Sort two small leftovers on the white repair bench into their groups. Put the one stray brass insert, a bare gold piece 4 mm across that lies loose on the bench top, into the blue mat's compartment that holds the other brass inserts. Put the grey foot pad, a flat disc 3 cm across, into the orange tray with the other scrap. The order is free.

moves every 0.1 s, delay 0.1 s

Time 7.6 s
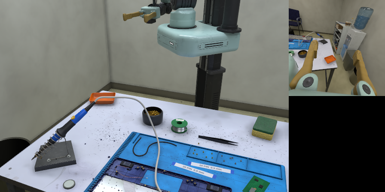C526 R491545532439507421421505562100e530493563

hold
R499500496501499500500
R497500491502497500500
R494501481504494499500
R491501470506490499460
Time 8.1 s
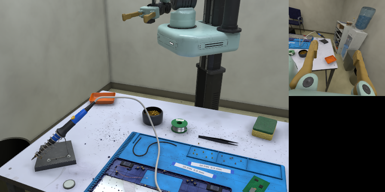C526 R490545529441509420420503559100e529492562

R490501461508487499460
R492502455509485499460
R496503451510484499460
R500504451509483500500
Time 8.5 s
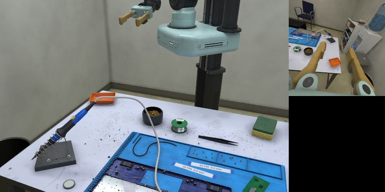C526 R486546512458520411409499542060e520486553

R504505451508483501500
R507506452508483501500
R510506453508483501500
R513506454507483501500
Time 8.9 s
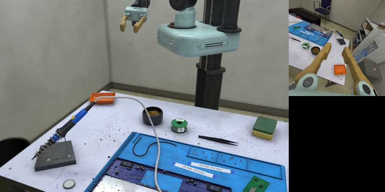C526 R488548491481531407402494518023e512482540

R516507456507483501500
R519508458507483501500
R521509459507482501500
R522509460507482501500
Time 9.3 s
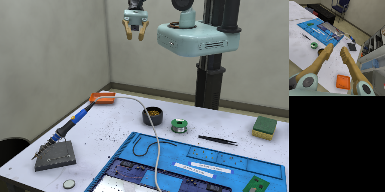C526 R495552472504541409401492492022e509479525

R524509461507483501500
R526509461507483501500
R527508462507483501500
R529508462506483502500
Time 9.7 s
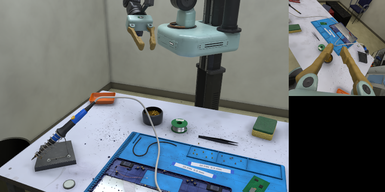C526 R506556455527551418406493465022e510479512

R531508463506482502500
R533508464505482502500
R536507465505482502500
R539507466505482501500
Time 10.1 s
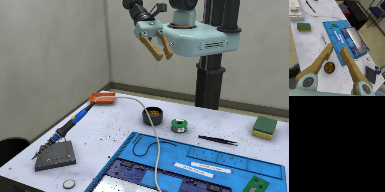C526 R520559440545559433419495442022e513481499

R541508468505482502500
R543509471504482503500
R545510473504483503500
R546510476504483504500
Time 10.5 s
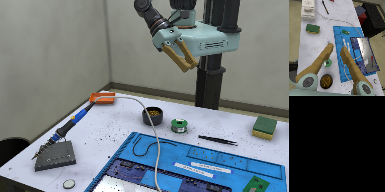C526 R538563427558565452438498422022e519485486

R544511480504484505500
R541511483504486505500
R533509487503489504500
R522506492502492503500
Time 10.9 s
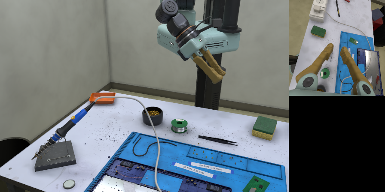C526 R556568419562573470457500410022e528492476

R511504496501496502500
hold
R500500500
hold
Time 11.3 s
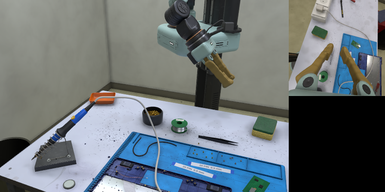C526 R560569417561575474462500408022e531496473

hold
R500502500
R500506500e500507500
R500512500e500513500
R500518500e500519500
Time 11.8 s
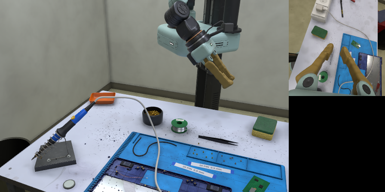C526 R560571417562574474461500408022e531497473

R500524500e500523499
R500527501e500525498
R500525501e500524499
R500522500e500523500
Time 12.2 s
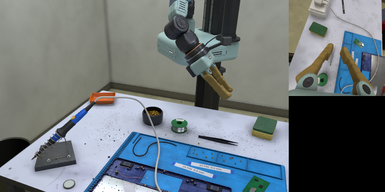C526 R560580417562574474462500408022e531506472

R500522500e500523500
R500522500e500523500
R500523500e500523499
R500521500e500521500
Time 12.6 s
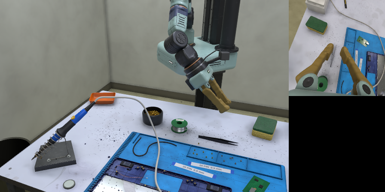C526 R560590417562574474461500408022e531516472

R500521501e500521500
R500521501e500521500
R500520500e500521500
R500521500e500521500
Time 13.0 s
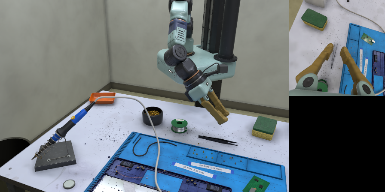C526 R560600417562574474461500408022e531525472

R500521500e500521500
R500517500e500519501
R500511501e500514502
hold
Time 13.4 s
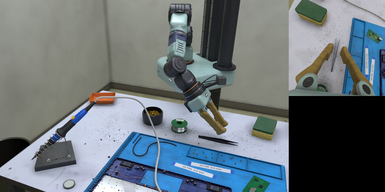C526 R560608417562574474461500408022e531534472

hold
R499500500
hold
hold
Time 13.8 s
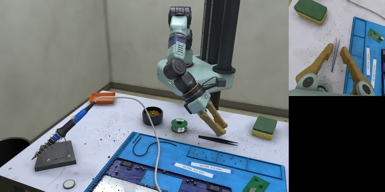C526 R560609417562574474461500408022e531535473

R499504500
R497507500
R495512500
R494515499
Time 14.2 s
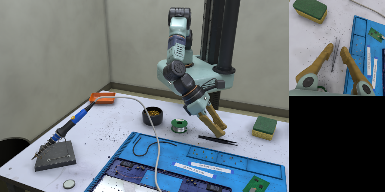C526 R560611417562574474461500408022e531536472

R495515499
R497513500
R499508501500499500500
R500504500
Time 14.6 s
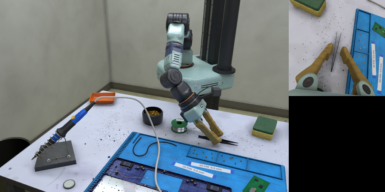C526 R558617417562574474461500408022e529540470

R500504500
hold
hold
R500503500500500501490
R500502500500500501490
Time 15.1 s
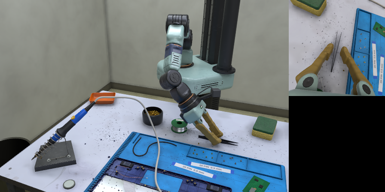C526 R558617417562574474462500407021e529541470

R500502500500500500490
hold
hold
R500502499500500500496
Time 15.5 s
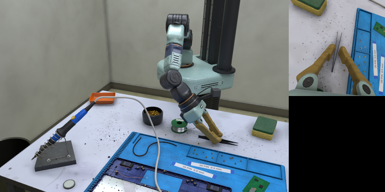C526 R558617417562574474462500408012e529541470

hold
R500501499500500501496
hold
R500501499500500500500
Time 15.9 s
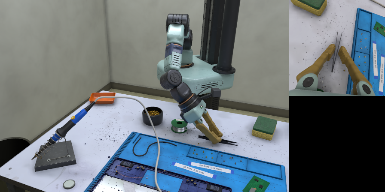C526 R558617417562574474462500408007e529541470

R500501499
hold
hold
R500498500
R499494500
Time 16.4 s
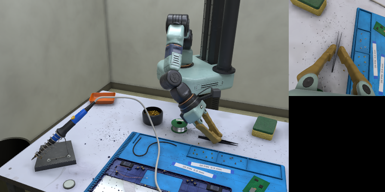C526 R558617417562574474462500408006e529541470

R495488500501500502500
R488485501502501503500
R476485503503503506500
R465487504504505509500
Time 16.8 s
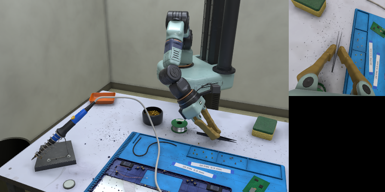C526 R555613417560576475461500408006e529538472

R458492504505506511500
R457497504506506511500
R465502504505505510500
R475506503503504507500
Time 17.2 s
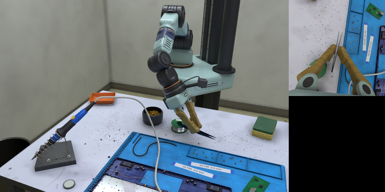C526 R539609418547585476454500411006e525534475

R487507501502502504500
R495506501
R499504501
hold
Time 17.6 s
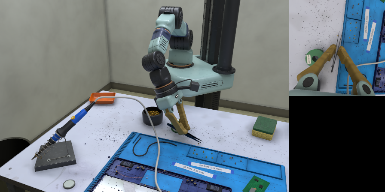C526 R532612419540589478451500413006e524535475

hold
hold
R500501502
R500502503
R500504504
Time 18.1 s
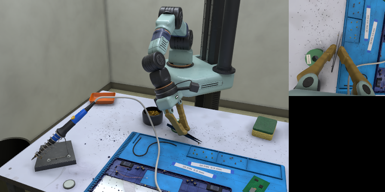C526 R532612419540589478451500413006e524535475

R500505504
R500505502
R500504501
hold
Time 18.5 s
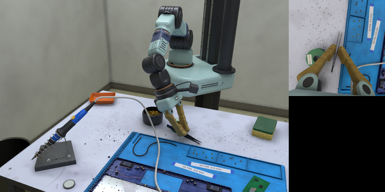C526 R532614421540589478451500413006e524535475

R500501500
R500500500500500500495
hold
hold
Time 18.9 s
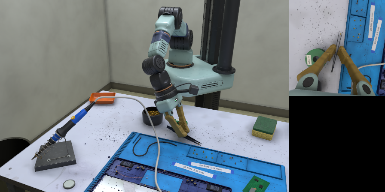C526 R532615421540589478451500413006e523536475

hold
hold
hold
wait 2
R500497500
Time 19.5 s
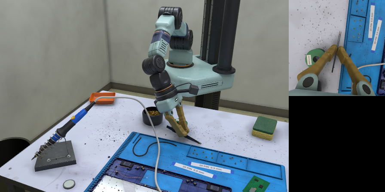C526 R532615421540589478451500413002e523536475

R500492499
R503487493499501498500
R506485486498503496500
R509488477497505494500
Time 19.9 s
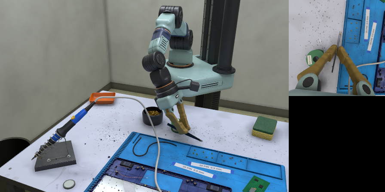C526 R533611419541588476450500413002e524535475

R510493470495506493500
R509501473495505494500
R506507480496504496500
R503508489
